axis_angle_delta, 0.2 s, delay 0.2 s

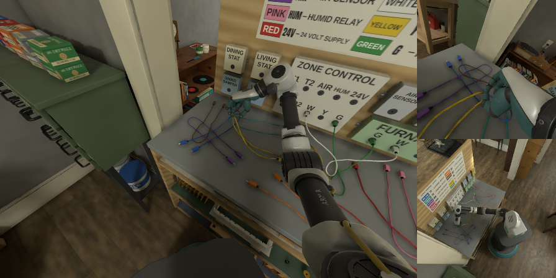R 569 -287 939, -12 23 -96, 65 75 10, 0, tips 18 39 107, 19 49 108, 7 45 62, -10 44 55, -22 42 50. Base. Head -17 39. Camera 147 -30 1317, 64 -23 -74, -29 -96 4

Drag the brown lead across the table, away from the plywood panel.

position: 3.5 5.2 -7.0; rotation: -0.15 0.99 0.07 6.8; thumb: 0.3 2.0 -1.4; index: 0.5 -1.8 -1.5; middle: 0.0 -0.1 0.0; ring: 0.0 0.0 0.0; little: 0.0 0.0 -0.1
base: 0.0 0.0 0.0
head: -0.2 0.0
